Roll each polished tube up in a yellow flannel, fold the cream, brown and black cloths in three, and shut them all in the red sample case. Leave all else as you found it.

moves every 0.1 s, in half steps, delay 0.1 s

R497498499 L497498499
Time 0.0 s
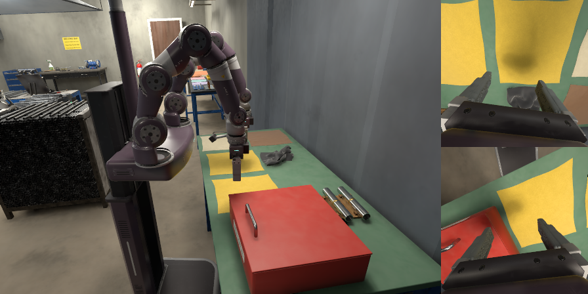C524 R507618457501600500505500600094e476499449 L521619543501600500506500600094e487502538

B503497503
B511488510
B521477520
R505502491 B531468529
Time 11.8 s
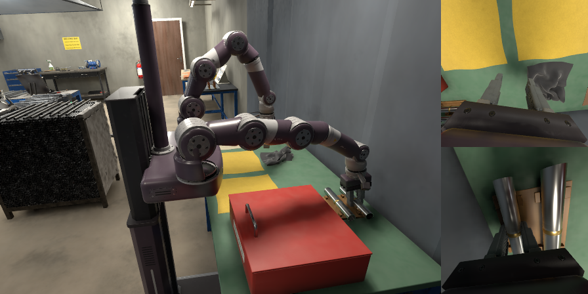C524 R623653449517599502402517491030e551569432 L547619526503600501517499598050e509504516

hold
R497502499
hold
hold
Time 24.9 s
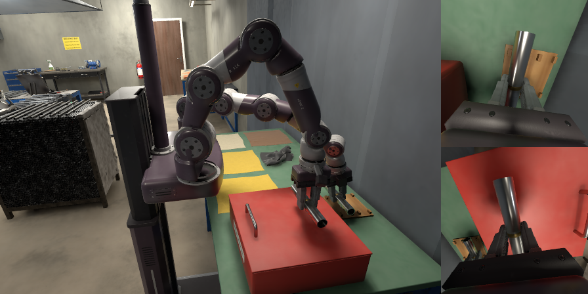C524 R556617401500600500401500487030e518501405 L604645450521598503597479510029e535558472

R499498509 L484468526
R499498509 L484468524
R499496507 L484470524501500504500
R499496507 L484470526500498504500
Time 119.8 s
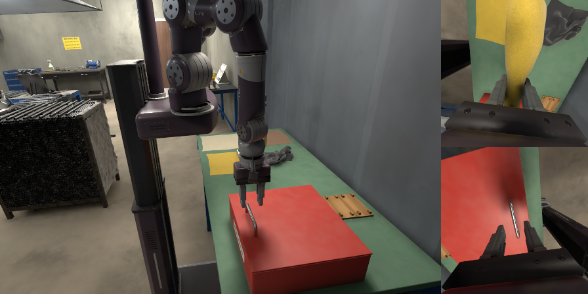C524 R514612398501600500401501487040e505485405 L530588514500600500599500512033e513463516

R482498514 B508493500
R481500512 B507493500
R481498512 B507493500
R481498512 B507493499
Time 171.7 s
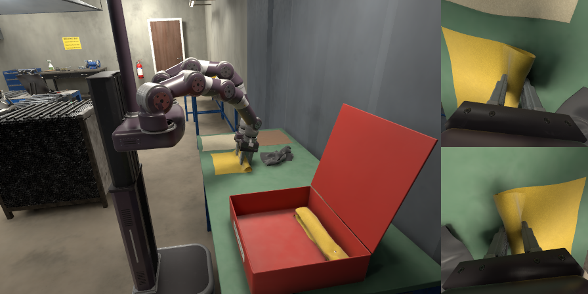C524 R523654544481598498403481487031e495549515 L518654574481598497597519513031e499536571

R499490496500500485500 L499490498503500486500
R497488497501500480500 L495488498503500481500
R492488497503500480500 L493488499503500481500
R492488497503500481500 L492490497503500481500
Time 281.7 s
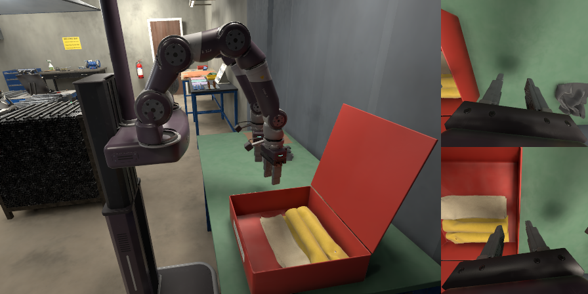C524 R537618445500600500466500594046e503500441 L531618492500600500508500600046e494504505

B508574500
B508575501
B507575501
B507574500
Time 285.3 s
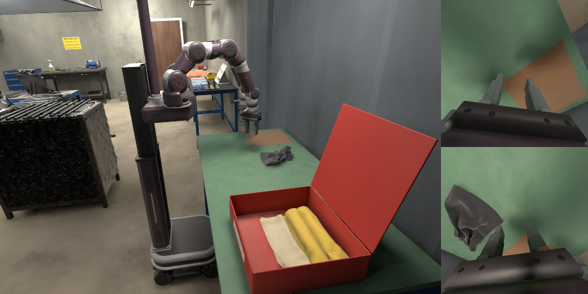C524 R536627586500600499416500554046e501511570 L530627632500600500568500573046e496509632

R507532555502466499500 L509532550502532499500
R509538555502468499500 L511536549502534499500
R511538554502468499500 L510536548500534500500
R511538554502466499500 L510536548500532500500
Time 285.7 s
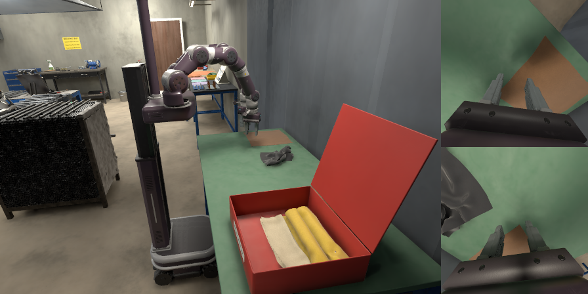C524 R538633598500600500405500532046e502520577 L532633643499600500584501555046e498516639

R509538555502466499500 L510538548500532500500
R509538555502468499500 L512538547499534498500
R511538554502468499500 L512536547501534497500
R511538554502466499500 L511536549502532499500
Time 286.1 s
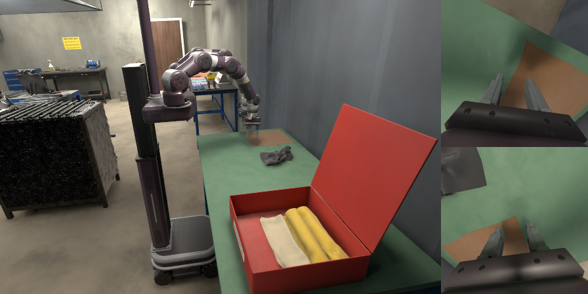C524 R541642610499600499400499508046e502532584 L535642653499600499594502533046e500525647

R509534550502468499500 L510534546500530500500
R504522533502480499500 L507522527499520498500
hold
hold
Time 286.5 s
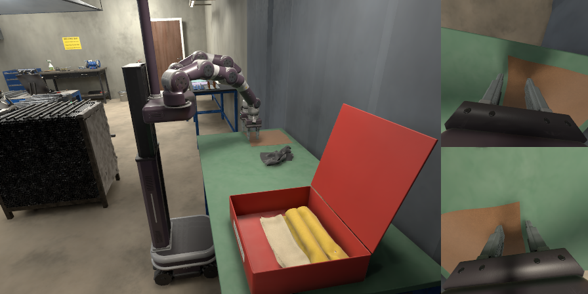C524 R543649620499600499401499487046e502545588 L537649663499600499599502513046e501533653

hold
hold
hold
R501498497
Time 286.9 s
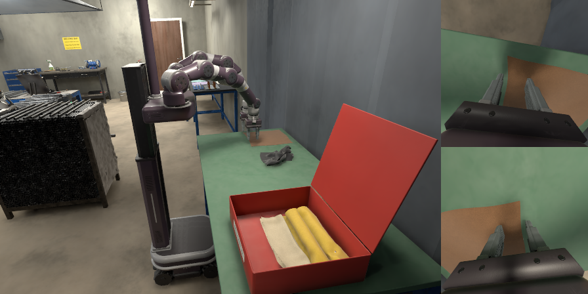C524 R543649620499600500401499487046e502545588 L537649662499600499599501512046e501533653

R502498495 L499496496
hold
hold
hold
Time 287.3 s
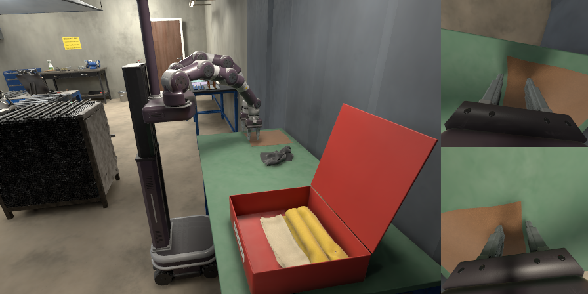C524 R543649620499600500401499487046e502545588 L537649662499600499599501513046e501533652

hold
R495518493 L498518494
R494536490 L495534493
R494534491 L495532493
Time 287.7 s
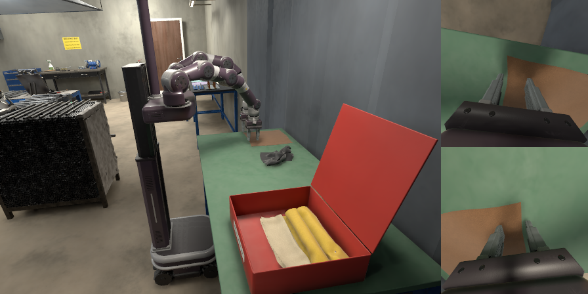C524 R543652619499600500401499487046e502546588 L537651662499600499599501513046e501534652

R499520496 L499518496502500499500
R497512497 L499512498
R497510497 L497510497
L497506497
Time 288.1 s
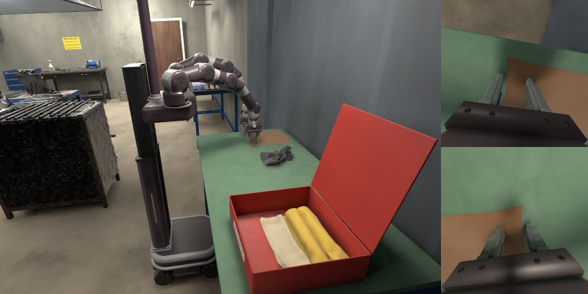C524 R543656619500600500401500487047e502551588 L537656662499600500599501513046e502539652

R497508497
hold
hold
R496508495501500502497 L497506497499500503497
hold
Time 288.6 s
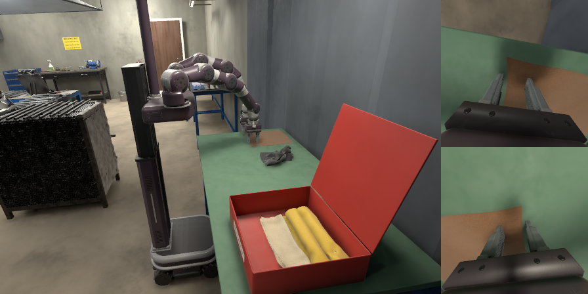C524 R543656619501600500401501487046e502552588 L537656661500600500599500513046e502540652

R494508496500500504497 L495506498499500503497
hold
R494508496499500503497 L493506499499500503497
hold
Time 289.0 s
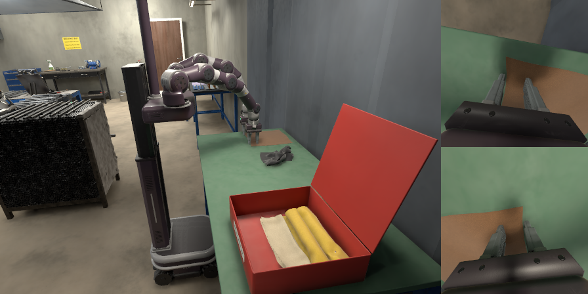C524 R543656619500600500401500487040e502552588 L538656661501600500599499513040e502540652

R492508497500500504497 L493506499500500504497
hold
R491508495499500503497 L495506498499500503497
hold
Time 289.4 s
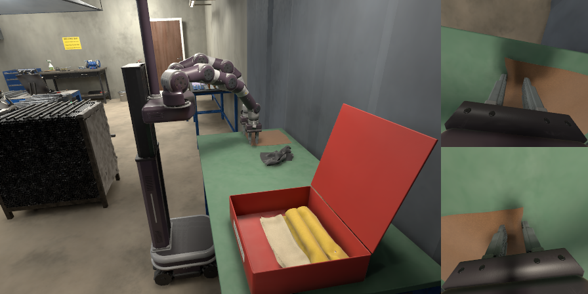C524 R543656619500600500401500487035e502552588 L538656662500600500599500513035e502540652

R492508497500500504497 L493506499499500503497
hold
R494508496501500502497 L492506497499500503497
R494508496501500502500
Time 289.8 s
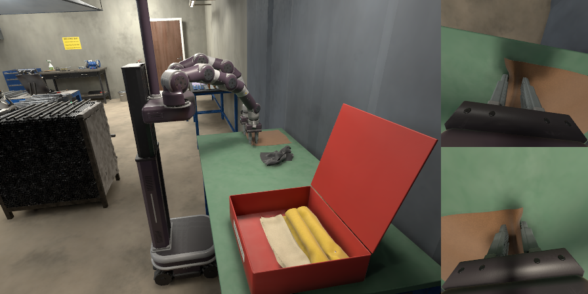C524 R543656619500600500401500487029e502552588 L538656662500600500599500513029e502540652

R491508495499500503497 L493506499500500504497
hold
R491508495500500504497 L493506499499500503497
hold
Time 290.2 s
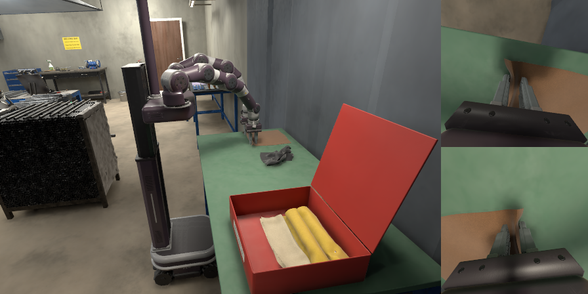C524 R543656619501600500401501487024e502552588 L538656662500600500599500513023e502540652

R494508496499500503497 L493506499501500502497
hold
hold
hold
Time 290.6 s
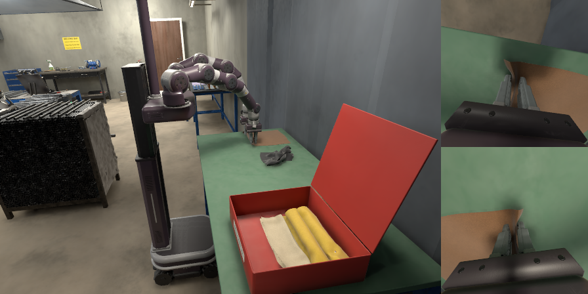C524 R543656619501600500401500487018e502552588 L538656662500600500599500513018e502540652

R491508495501500504492 L493506499499500503492
hold
R493508494499500503496 L492506497499500503496
hold
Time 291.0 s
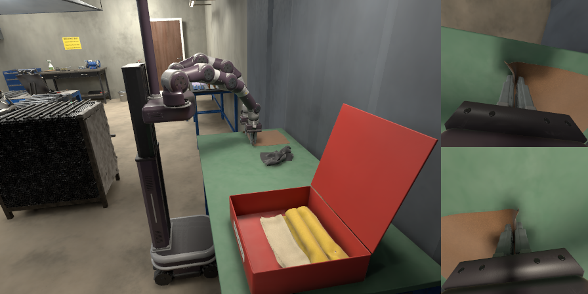C524 R543656619500600501401500487011e502552587 L538656662500600500599500513010e502540652

R494508496499500503497 L495506498499500503497
hold
hold
hold
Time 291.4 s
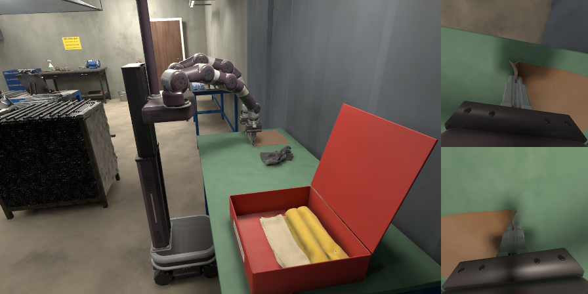C524 R543656619500600500401500487003e502552588 L538656662500600500599500513003e502540652

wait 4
Le492510497
R491500495 L490500497
R483488494500500500500 L483488496500500500500
R467480492 L468480496
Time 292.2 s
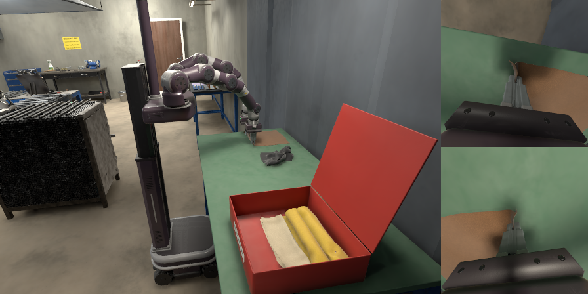C524 R543656619500600500401500487003e502552588 L537656661500600500599500513003e501540652

R442482489 L442482491
R421490486500500500500 L420492489
R414496485e485476506 L413496487e475476501
R415498487 L416498488
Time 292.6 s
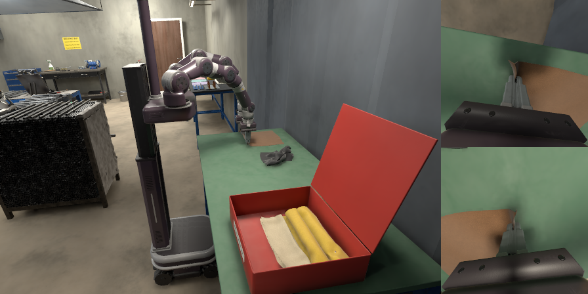C524 R532653617500600500401500487003e498541589 L527653660500600500599500513003e498533652

R416498484 L416498488
R416500484 L416500488
R416500484498500501500 L418498488
R416500484 L416498488
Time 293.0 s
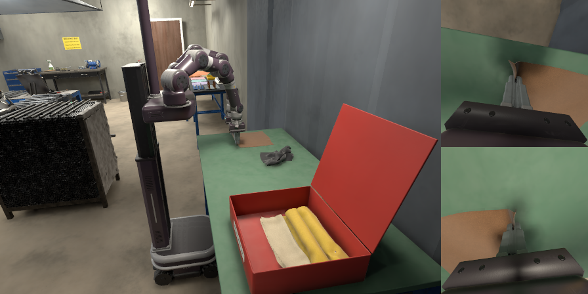C524 R515653615500600501401500487003e491534592 L509653658500600500599500513003e493528653

R414498485e480490510 L416498488e452496500
R414500485e484490513 L416498488e425500491
R415500482e461486520 L416498488
R425498485e477494511 L425498491e442500495
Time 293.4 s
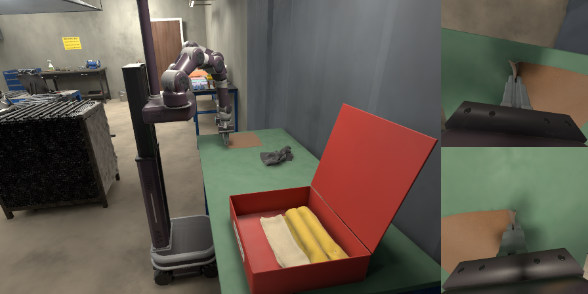C524 R497653613500600501401500487003e484530596 L492653655500600500599500513003e484527652

R445500487e470496512 L448500493e463500500
R463502489 L467500494
R472502490 L475498497
R480496493e492502501 L482494499e503496507
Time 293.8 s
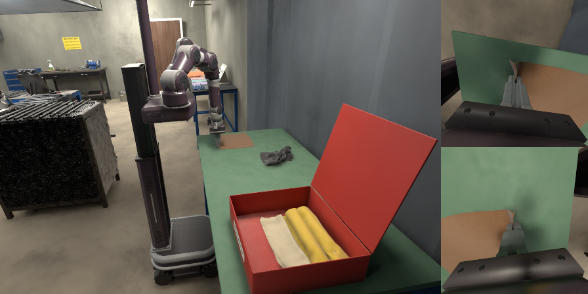C524 R485653611500600501401500487003e477528598 L480653654500600500599500513003e476527652

R493484494 L496484500
R507476495 L509476501
R516478496 L518476501
R518480497 L522478502
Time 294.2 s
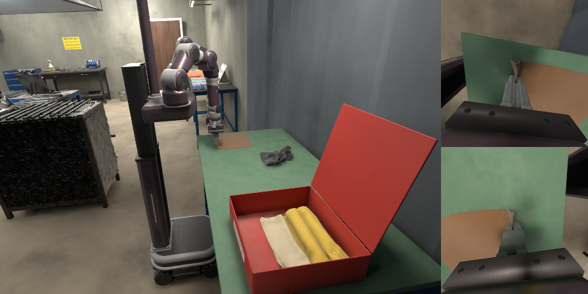C524 R484651611500600501401500487003e476525598 L478651654500600500599500513003e476524652

R519482499 L525478503
R523482499 L525480503
R528486500 L527484504
R532488500 L534488504
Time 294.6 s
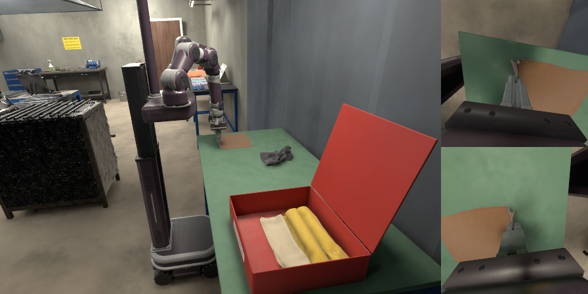C524 R488647612500600501401500487003e478522596 L483647654500600500599501513003e477520651

R532488500 L536488503
R534492499499500503500 L536492505501500502500
R532502500499500507500 L534500504500500506500
R530508501498500512500 L532506504500500511500
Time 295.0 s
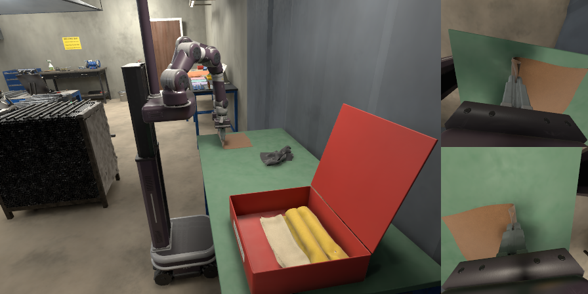C524 R495644613499600500401499487003e482521594 L489645655499600500599501513003e479519651

R529510502497500514500 L532508504499500513500
R527510502498500516500 L532508504500500515500
R524514501498500516500 L527512504500500515500
R522516500498500516500 L523514504498500516500
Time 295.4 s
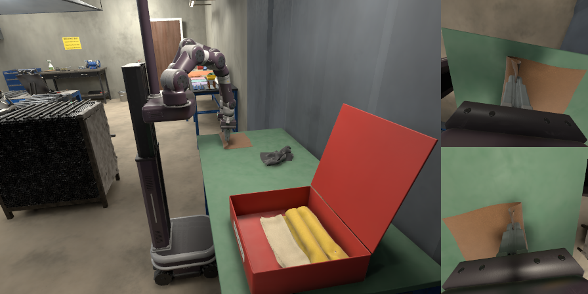C524 R501647613490599499401489487003e488526593 L496647656489599498599511513003e484523651

R520516501498500516500 L520514503498502516500
R520518501497500520500 L520516503499502520500
R520524501498500527500 L520524503500500526500e559546509
R517522500497500525500 L518522501497500525500
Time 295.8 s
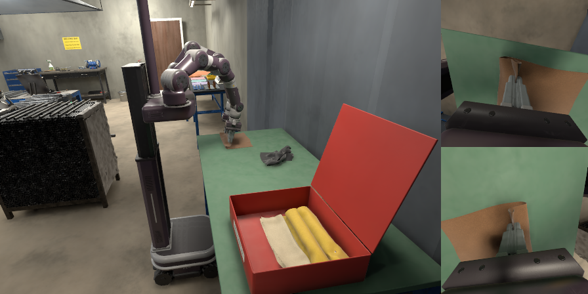C524 R506650614477597497404477487003e493534592 L500650657477597497596523512003e489530651

R510512498500500515500 L509512501
R504502499
L496496500502500499500
hold
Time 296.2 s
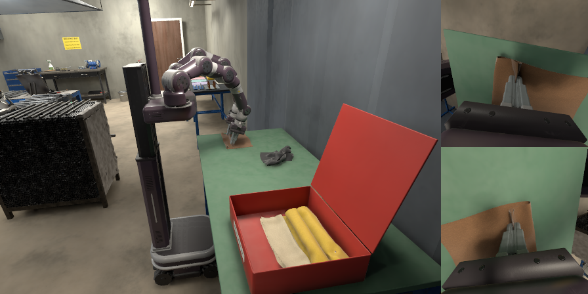C524 R508653614466594496407466488003e497543590 L503653657466594495593534512003e496535652

hold
R501500497500500500517 L502500499500500500517
hold
hold
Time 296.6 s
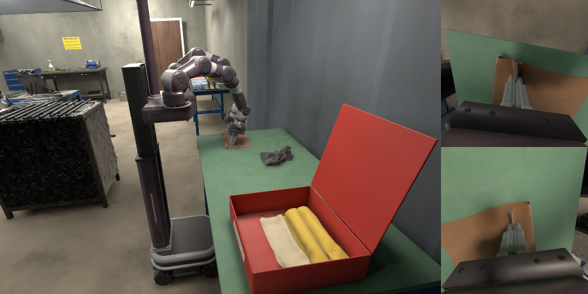C524 R508653614466594496407466488008e497543590 L503653657466594495593534512005e496536652

L497496499
hold
hold
hold
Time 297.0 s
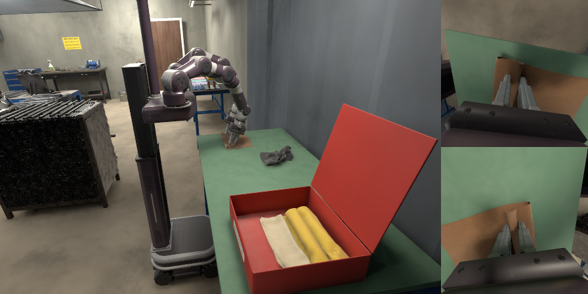C524 R508653614466594496407466488020e497543590 L503653657466594495593534512020e496536652

R506492500 L504492499
R511484500 L510486498
R513482501 L513482499
R514484499 L515482500
